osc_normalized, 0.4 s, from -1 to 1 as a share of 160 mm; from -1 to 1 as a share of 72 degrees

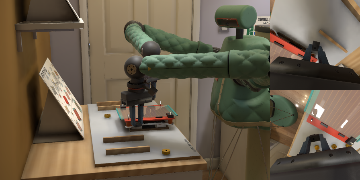R 584 257 96, 0 0 -100, 72 69 0, 31. L 688 523 69, 0 0 -100, 91 41 0, 21. Base. Camera 872 1803 501, -13 -96 -23, -99 14 -1

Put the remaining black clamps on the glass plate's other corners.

[-0.110, 0.138, 0.125, 0.000, 0.008, 0.421, 0.99, 0.008, -0.024, 0.089, 0.006, 0.002, 0.463, 1.00, 0.000, 0.000, 0.000]
